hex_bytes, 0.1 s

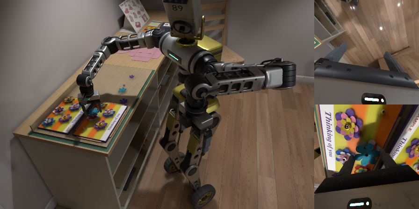R -402 874 1031, 1 100 0, -98 1 -21, 73. L 95 600 554, 0 100 0, 52 0 -86, 110. Base. Camera 949, -3 63 77, 100 4 0

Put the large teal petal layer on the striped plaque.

89D8C98018027F57F255E800800800800800800000800800800
